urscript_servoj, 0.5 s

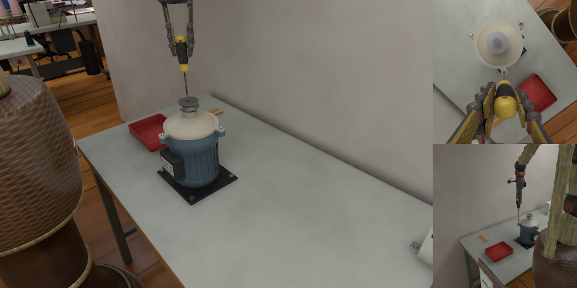R joints -1 6 30 99 0 45 117, 545 13 384, 0 0 -100, -90 43 0, 31. Torso joints 377. Base. Camera 278 -806 623, 33 76 -55, 90 -43 -5
servoj([-0.0251, 0.1093, 0.5174, 1.7309, -0.0033, 0.7824, 2.0475])
rq_move(195)
set_torso([0.377])
set_base([0.000, 0.000, 0.0000])

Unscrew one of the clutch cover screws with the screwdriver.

servoj([-0.0245, 0.1116, 0.5173, 1.7287, -0.0032, 0.7823, 2.0465])
rq_move(255)
